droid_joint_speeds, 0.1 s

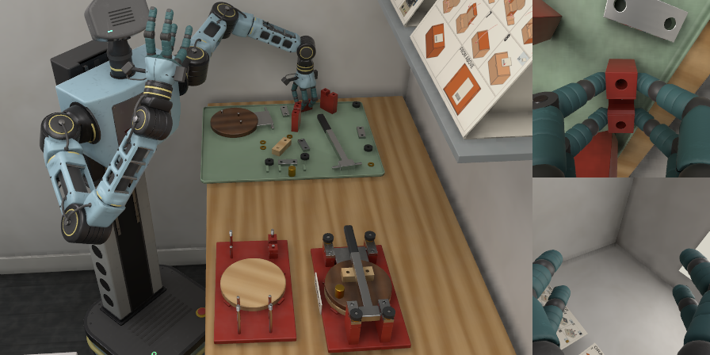R joints 65 28 -26 111 0 29 119, 350 -66 680, -25 61 75, 29 -70 66, 99, tips 19 -58 131, 19 58 131, -19 58 131, -19 -58 131. L joints 75 120 -102 83 101 -67 -63, 160 689 36, 0 0 -100, -92 40 0, 17, tips 19 17 130, 19 -17 130, -19 -17 130, -19 17 130. Torso joints 731. Base. Camera 1333 -920 1282, -50 60 -63, 77 64 0

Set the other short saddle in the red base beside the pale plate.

[0.00, 0.00, 0.00, 0.00, 0.00, 0.00, 0.00, 0.11, 0.000, 0.000, 0.000, 0.000, 0.000, 0.000, 0.000, 0.000, 0.000, 0.000, 0.000, 0.000, -0.11, 0.22, 0.58, 0.15, -0.02, -0.49, 0.02, 0.98, 0.000, 0.000, 0.000, 0.000, 0.000, 0.000, 0.000, 0.000, 0.000, 0.000, 0.000, 0.000, 0.000, 0.000, 0.000, 0.00]
